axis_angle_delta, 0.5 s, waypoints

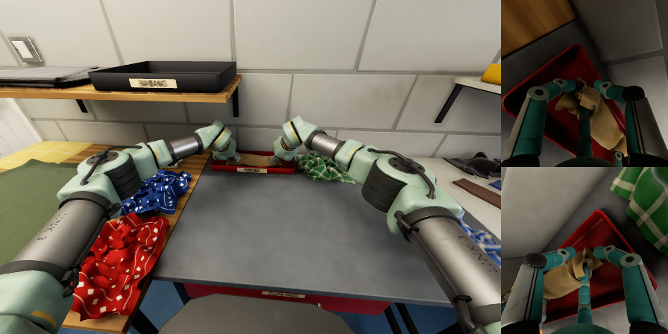R 793 -44 821, 64 15 -76, -71 -25 -65, 32, tips 0 -24 147, 21 12 147, -21 12 147. L 791 168 822, 72 1 -70, 70 -4 72, 32, tips 0 24 147, 21 -12 147, -21 -12 147. Base. Head 6 34. Camera 115 9 1231, 82 8 -57, 10 -100 0

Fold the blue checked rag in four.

right position: -1.1 -1.1 1.4; gripper: 3.8; thumb: 0.0 -0.2 0.0; index: 0.2 0.1 0.0; middle: -0.4 0.2 0.1
left position: -1.2 1.1 1.5; rotation: 0.06 -1.00 0.00 1.4; gripper: 3.8; thumb: 0.0 0.2 0.0; index: 0.2 -0.1 0.0; middle: -0.2 -0.1 0.0
base: 0.0 0.0 0.0
head: 0.1 -0.1
